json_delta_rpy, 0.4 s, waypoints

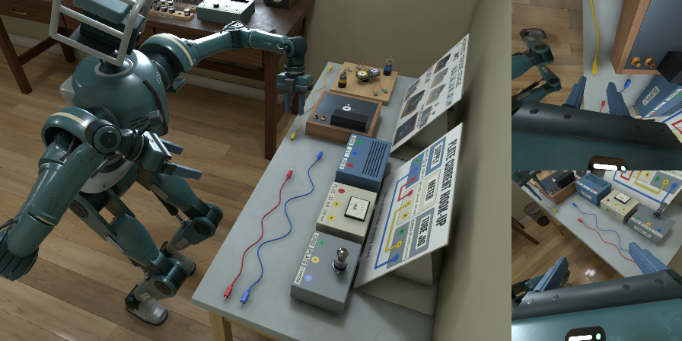R 338 -172 269, 53 56 -63, 78 -61 12, 110. L 439 344 98, 14 -29 -95, 98 -12 18, 38. Base. Camera 797 -803 964, -29 66 -69, 92 39 -2

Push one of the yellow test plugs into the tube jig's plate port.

{"right": {"position": {"x": -0.1, "y": 0.0, "z": 0.0}}, "left": {"position": {"x": 2.9, "y": -6.2, "z": -51.0}, "rotation": {"roll": -6.1, "pitch": -0.4, "yaw": 11.1}}, "base": {"forward": -0.2, "left": -0.1, "turn_left": 0.0}}
